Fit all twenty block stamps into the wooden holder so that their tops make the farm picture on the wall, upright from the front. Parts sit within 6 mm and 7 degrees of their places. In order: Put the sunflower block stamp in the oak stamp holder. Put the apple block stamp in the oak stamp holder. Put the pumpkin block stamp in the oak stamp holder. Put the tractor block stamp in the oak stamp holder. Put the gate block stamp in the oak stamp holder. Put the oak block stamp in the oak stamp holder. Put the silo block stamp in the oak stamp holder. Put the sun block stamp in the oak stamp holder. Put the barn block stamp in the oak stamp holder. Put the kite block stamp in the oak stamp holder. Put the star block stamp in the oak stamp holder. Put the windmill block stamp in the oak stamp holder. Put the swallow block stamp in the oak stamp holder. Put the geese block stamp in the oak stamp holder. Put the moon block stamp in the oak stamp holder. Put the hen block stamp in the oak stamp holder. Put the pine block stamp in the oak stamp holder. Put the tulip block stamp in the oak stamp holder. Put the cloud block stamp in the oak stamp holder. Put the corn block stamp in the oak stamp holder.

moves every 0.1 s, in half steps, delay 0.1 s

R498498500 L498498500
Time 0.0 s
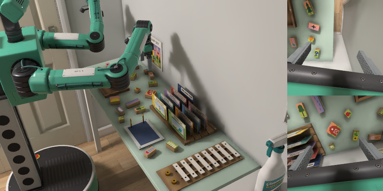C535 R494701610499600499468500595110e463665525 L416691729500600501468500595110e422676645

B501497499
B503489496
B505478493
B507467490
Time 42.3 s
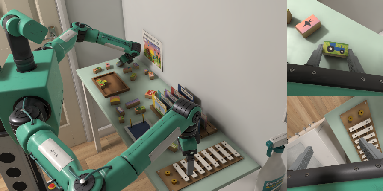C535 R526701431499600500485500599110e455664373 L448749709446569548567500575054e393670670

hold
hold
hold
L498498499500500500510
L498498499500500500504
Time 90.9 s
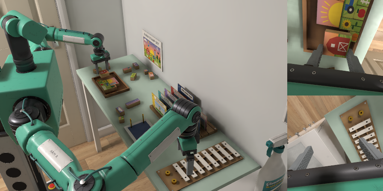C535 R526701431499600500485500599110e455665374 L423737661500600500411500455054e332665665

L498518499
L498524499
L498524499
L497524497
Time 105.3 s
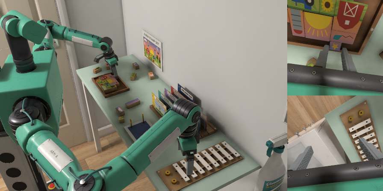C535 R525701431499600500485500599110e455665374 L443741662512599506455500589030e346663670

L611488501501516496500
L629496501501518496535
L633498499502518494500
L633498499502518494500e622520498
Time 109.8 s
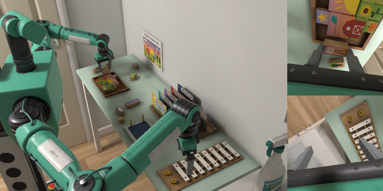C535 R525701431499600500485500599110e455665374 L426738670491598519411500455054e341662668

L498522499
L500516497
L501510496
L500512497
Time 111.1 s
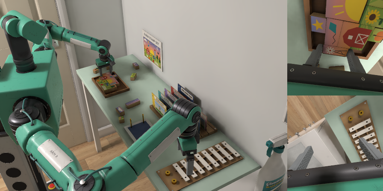C535 R526701431499600500485500599110e455665374 L426747670491598519410500455064e344663669

hold
L498486499
L498466499
L499456510496502499500
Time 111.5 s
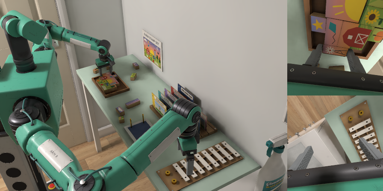C535 R526701431499600500485500599110e455665374 L426746670491598519411500455058e343662669

L498462530494508498500
L498476556491514495500
L498490577487520494500e485504496
L499498588484522494479e496508499
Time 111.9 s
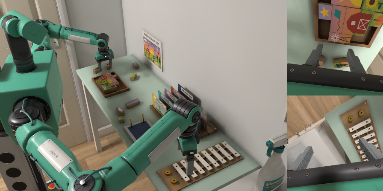C535 R525701431499600500485500599110e455665374 L426739676494599515408500461058e339661667

L500500591484522494500e507510504
L499506580485520496500e516508506
L500516560490516497500e520504507
L499520536494510498500
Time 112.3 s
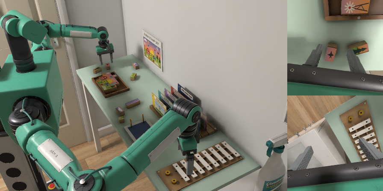C535 R526701431499600500485500599110e455665374 L427739695499600503403500476053e340663668

hold
hold
L497496497
hold
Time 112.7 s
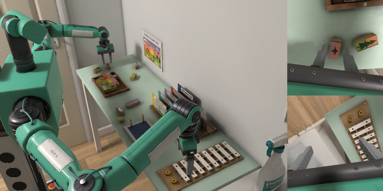C535 R526701431499600500485500599110e455665374 L427742700500600500402500480037e342663668

hold
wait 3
L500496497
hold
hold
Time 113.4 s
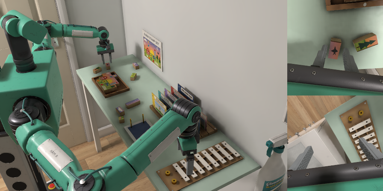C535 R525701431499600500485500599110e455665374 L427742700500600500402500480037e342663668

hold
L498522499
L498542499
L500532497
L500512497500502500482
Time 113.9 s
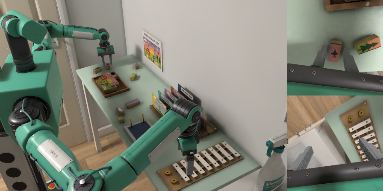C535 R525701431499600500485500599110e455665374 L427747700500600500402500480037e343664669

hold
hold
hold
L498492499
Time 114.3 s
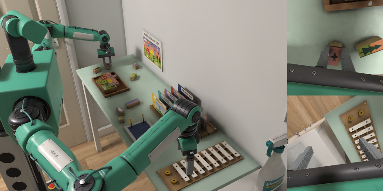C535 R525701431499600500485500599110e455665374 L427749700500600500402500481026e344664669

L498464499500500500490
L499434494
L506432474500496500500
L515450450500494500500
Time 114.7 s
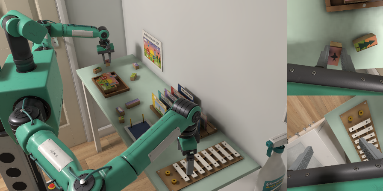C535 R525701431499600500485500599110e455665374 L427740699500600500402500480027e342663668

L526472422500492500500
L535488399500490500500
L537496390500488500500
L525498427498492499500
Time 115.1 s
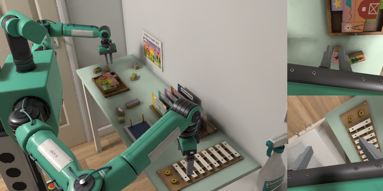C535 R525701431499600500485500599110e455665374 L433735681500600501404500474016e342663668

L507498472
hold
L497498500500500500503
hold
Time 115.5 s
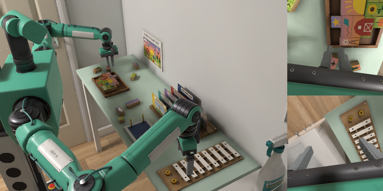C535 R525701431499600500485500599110e455665374 L435735675500600500404500471016e344663669

hold
L490504518500506500517
L481510539500510500500
L472518555500514500500
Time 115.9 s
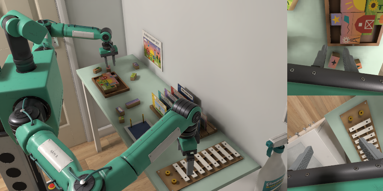C535 R526701431499600500485500599110e455665374 L434735677500600500403500474036e343663669

L469524562500518500500
L474524553501516498500
L481522539501512498500
L489512519
